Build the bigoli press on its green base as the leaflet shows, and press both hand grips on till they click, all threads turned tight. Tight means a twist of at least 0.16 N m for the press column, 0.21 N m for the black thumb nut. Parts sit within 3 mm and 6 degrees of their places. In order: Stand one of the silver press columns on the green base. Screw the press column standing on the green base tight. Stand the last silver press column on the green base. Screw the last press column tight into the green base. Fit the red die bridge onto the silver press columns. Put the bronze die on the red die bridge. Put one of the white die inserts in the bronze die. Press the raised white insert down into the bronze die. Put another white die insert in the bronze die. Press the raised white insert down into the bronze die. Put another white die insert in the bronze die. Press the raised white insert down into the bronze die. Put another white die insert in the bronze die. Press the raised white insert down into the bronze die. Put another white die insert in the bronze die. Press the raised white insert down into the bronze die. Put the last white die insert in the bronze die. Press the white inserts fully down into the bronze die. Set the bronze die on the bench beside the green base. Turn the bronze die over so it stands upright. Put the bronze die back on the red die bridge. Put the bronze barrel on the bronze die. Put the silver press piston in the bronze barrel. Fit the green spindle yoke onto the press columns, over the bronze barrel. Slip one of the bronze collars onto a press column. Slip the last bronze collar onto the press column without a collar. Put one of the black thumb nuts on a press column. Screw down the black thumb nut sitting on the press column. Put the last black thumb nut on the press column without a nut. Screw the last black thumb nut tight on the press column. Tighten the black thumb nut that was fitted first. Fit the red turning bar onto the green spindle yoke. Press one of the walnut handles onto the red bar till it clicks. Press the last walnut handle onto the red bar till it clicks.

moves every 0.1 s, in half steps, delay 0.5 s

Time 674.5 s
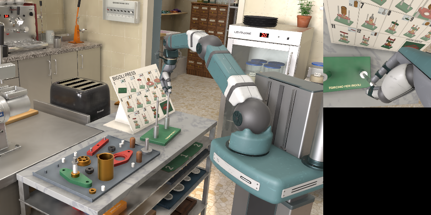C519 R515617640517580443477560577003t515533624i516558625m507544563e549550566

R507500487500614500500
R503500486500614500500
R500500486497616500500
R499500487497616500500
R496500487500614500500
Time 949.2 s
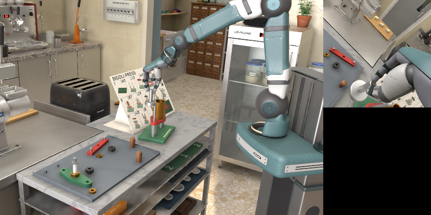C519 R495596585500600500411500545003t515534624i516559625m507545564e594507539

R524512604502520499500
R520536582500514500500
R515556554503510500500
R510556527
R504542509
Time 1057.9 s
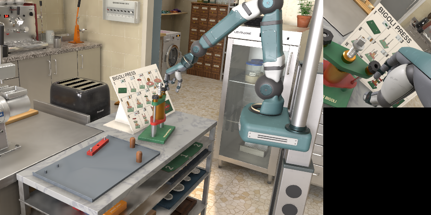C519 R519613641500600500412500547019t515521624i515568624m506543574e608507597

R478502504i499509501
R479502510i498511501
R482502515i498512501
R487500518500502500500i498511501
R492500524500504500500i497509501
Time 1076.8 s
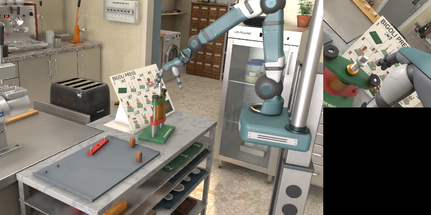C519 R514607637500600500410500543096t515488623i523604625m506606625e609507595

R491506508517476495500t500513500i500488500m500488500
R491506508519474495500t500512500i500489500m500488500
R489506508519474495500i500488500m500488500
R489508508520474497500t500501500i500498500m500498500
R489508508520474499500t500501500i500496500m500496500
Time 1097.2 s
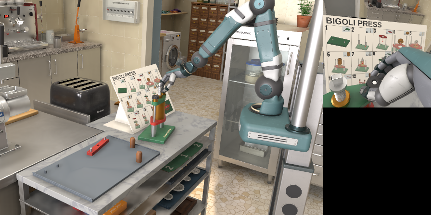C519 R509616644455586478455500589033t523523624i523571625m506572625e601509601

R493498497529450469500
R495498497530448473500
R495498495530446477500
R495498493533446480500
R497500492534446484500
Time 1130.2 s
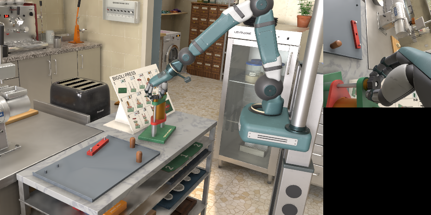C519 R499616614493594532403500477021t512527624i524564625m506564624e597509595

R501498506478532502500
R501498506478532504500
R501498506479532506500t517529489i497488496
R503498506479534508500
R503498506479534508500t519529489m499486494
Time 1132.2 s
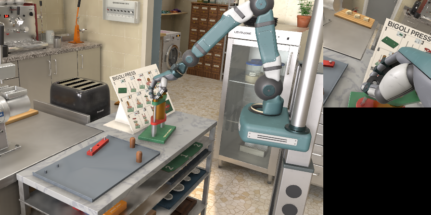C519 R499616615476593472425500566012t531536621i523562624m506563624e599509597

Rt500499500i499501500m500501500
Rt500498500i499503500m500503500
Rt500495500i499504500m500504500
Rt493489501i500508500m500508500
Rt487486502i501509500m500508500
Rt485489502i501508501m500505501
R500498500502498500500t490496502i501502501
R498498498513482492500t495500501
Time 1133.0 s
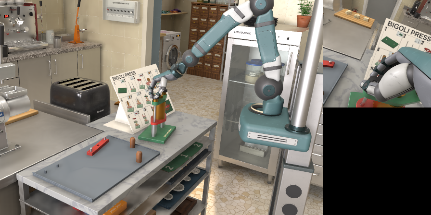C519 R499616615476593472425500566015t532534622i523564625m506565624e599509597

R493498497529458481500
R491498495539444477500
R493498495541438481500
R499500492542436485500
R500500490543436491500
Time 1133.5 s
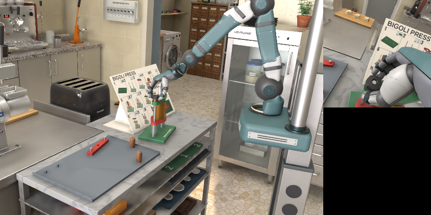C519 R500616615476593472425500566039t517520624i523575625m506573625e599508596

R501500492544438498500
R503502491545440502500
R505502491548440508500
R507504491549444512500
R505502493534464510500
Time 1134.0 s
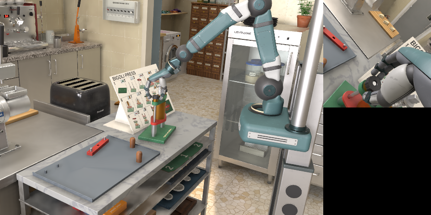C519 R499616615500600501402500521037t516521625i524573626m506573625e596509596

R502500498513486504500
hold
hold
Rt499504500i500495500m500497500
Rt499506500i500494500m500495500
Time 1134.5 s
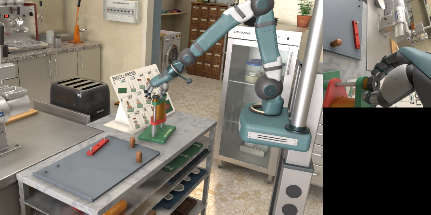C519 R500616614484590542406500465037t516521625i524573626m506573625e599508595

R500500500i500494500
Rt500505500i500494500m501495500
Rt500501500i500494500m501495500
Ri500498499m500495500
Ri500499499m500495500
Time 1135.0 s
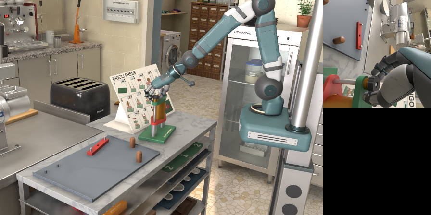C519 R500616614480587546409500459036t515522625i524572626m506573625e599508595

Rt501512497i499493498m499497498
Rt502524493i498488497m499492496
Rt503525492i498487497m499491496
hold
Rt503524492i498487496m500490496
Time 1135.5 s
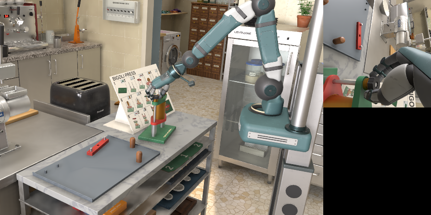C519 R500616614480587546409500459025t515525625i524565626m507565626e599508595

Rt503527490i498486495m500489495
R498498500491508497500t504529489i497485495m500487495
R496496503481520493500t503526490i497487495m500489495
R494496503474526492500t504529489i497485495m500487495
R494496503475528494500t505530488i497484494m499486494
R497494505475530496500t507531488i497485495m499487495
R497496507475532496500i497486495
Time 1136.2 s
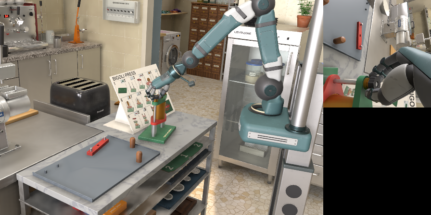C519 R500616614480587546409501459020t514528624i525563626m506564625e599508595

R497496507475532498500t510531488
R497494507478532500500
R499494506478532500500t513531488
R499494504478532502500
R499494504478532504500t515530488i496485494
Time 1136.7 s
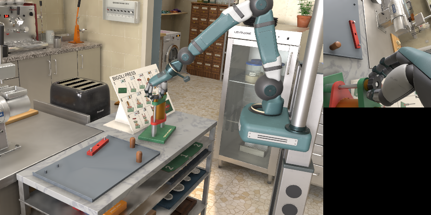C519 R500616614494595529402500481020t510528624i525562625m506564624e597509595

R499494506479534506500
R501496506479534506500t518531488i496484494
R501496506479534506500
R503496506479534508500t522531488
R503498508479534510500
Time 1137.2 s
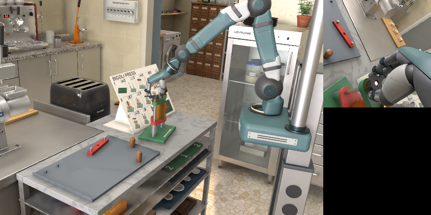C519 R499616615501600508401500510018t507529623i525562626m506564624e596509596

R504500510480532512500t520532487m499485493
R504500510480532514500
R505500507478532514500t522532487i495484493
R503500506478532516500
R503500504486522511500
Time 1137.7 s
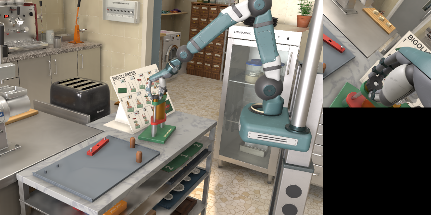C519 R499616614495599488408500539019t507529623i525561625m506565625e597509596

hold
hold
R503500506t508530487m500486494
R502498500500500500500t496520492i498484494m500486495
R504498499t492519492
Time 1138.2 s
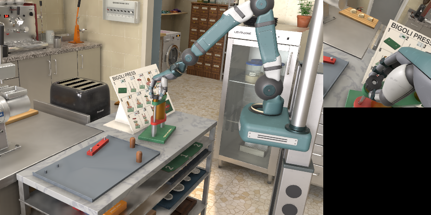C519 R500616615478594473423500564019t507530623i524563626m506564624e599509596

hold
Rt490521492i498486494
R506498499
Rt492516494i498490496m500491496
Rt497506498i499497499m500497499
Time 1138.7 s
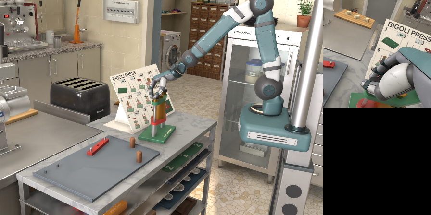C519 R499616615475593472425500566010t531536622i523560625m505563623e598509597

Rt500499500i500501500m500501500
Rt500497500i500503500m500503500
Rt500496500i500504500m500505500
Rt492488501i500512500m501511501
Rt489486502i499513500m501510502
Rt487490501i500509500m501504501
Rt491497500i500502500
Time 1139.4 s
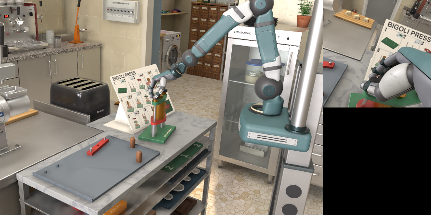C519 R499616615475593472425500566013t531534623i524560625m505563624e598509597

Rt495501500
R500500500504496497500
R498500500516476489500
R496498499533454478500
R495498497541442477500
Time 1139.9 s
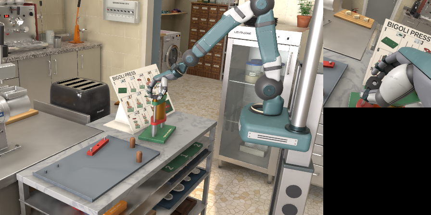C519 R499616615475593472425500566039t521520624i524574625m506574625e599509596

R497498494541438481500
R499500492542438487500
R498500490543438493500
R500500490544438498500
R503502491547438504500
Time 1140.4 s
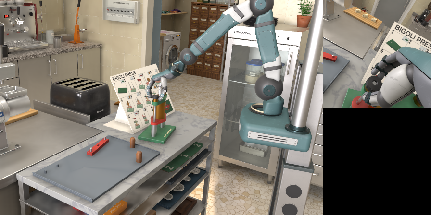C519 R499616615488597481414499552037t516521624i524573625m506573625e598509597

R507504491548442510500
R507504491547448512500
R503502495530468509500
R500500498
hold
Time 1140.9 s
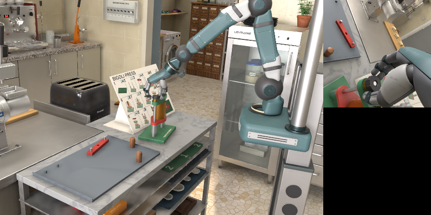C519 R499616615498598520400499495037t516521624i524573625m506573625e597509596

hold
Rt499504500i500496500m500496500
hold
Rt500504500i500496500m500496500
Rt500504500i500496500m500496500
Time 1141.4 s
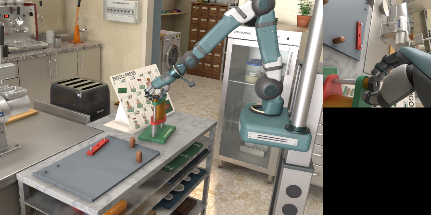C519 R500616614479586546409500459037t516521624i524573625m506573625e599508595

Rt500504500i500496500m500496500
Rt500499500i500496500m500496500
Ri500496500m500496500
Rt500505499i500499500m500499500
Rt501518495i499494498m500494497
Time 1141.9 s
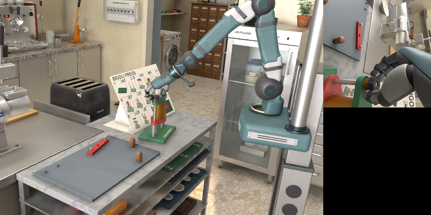C519 R500616614479587546409500459029t515525624i524569625m506569625e599508595

Rt503529491i498488496m500489495
Rt503530489i498486495m499486494
Ri498486495
R500498500498502500500t504529489m499485494
R498496500489510496500
R494494501481520493500
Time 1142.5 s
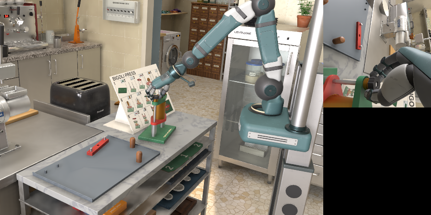C519 R500616614480587546409500459022t515527624i524565625m506565625e599508595

R494494503476526492500
R494494503475528494500
R495496505475530496500
R497496505475530496500
R497496505477530498500t509530489m500486494
R499494504478532500500
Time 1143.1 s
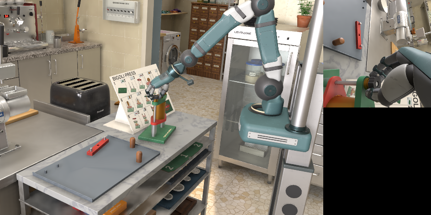C519 R500616614486590540406500466020t514528624i525563625m505564625e598509595

R499494504478532502500
R499496504478532502500t513530489i497487496
R499496506478532504500
R501496506478534504500t516530489
R501496506479534506500
